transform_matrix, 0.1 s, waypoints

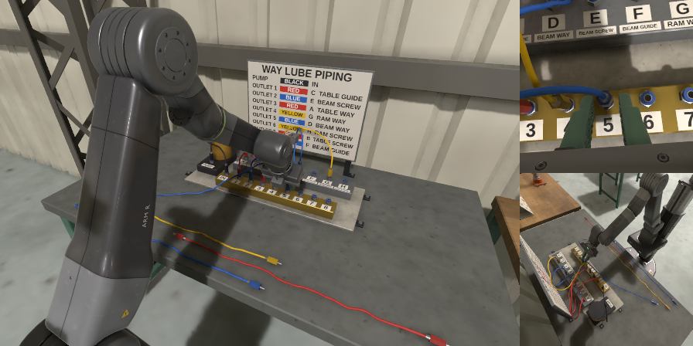R 681 -33 869, 55 6 -83, 6 -100 -2, 24. Base. Camera 27 -307 1356, 74 42 -53, 49 -87 0
matrix: 0.833 0.064 0.550 0.681 0.039 -0.998 0.056 -0.033 0.552 -0.025 -0.833 0.869; gripper: 0.024
base: 0.000 0.000 0.000

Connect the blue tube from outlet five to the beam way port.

matrix: 0.827 0.064 0.559 0.663 0.041 -0.998 0.054 -0.034 0.561 -0.021 -0.828 0.924
base: 0.001 0.000 0.000
